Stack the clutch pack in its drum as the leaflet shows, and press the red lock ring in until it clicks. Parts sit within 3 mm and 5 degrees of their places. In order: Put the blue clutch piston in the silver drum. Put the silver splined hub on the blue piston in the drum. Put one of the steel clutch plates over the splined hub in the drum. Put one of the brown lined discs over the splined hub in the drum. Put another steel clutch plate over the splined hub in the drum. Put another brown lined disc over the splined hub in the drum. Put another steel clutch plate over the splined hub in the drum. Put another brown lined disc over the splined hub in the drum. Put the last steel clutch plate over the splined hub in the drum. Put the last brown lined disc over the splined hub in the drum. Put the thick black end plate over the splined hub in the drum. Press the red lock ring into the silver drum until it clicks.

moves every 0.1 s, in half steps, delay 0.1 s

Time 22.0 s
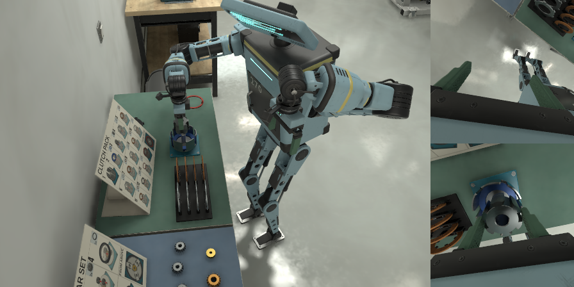C545 R460774544500600501491499600068e459733620 L552698443500600499458501591110e626664448

Re499498494
hold
hold
hold
hold
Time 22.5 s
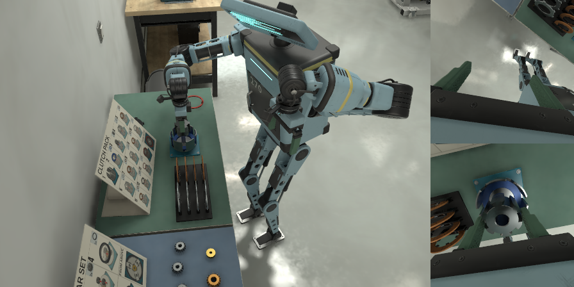C545 R461774542499600501490499599068e459733617 L552698443500600499458501591110e626664448

R501502498498500499500
R500510500
R500516500
R500516500
R503524500
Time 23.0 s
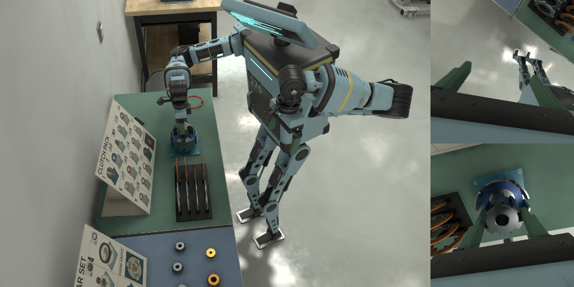C545 R461778542500600500490500599068e460735618 L552698443500600499458501591110e626664448

R501532498
R500534500
R500532500
R501526498
R501522498500502500514
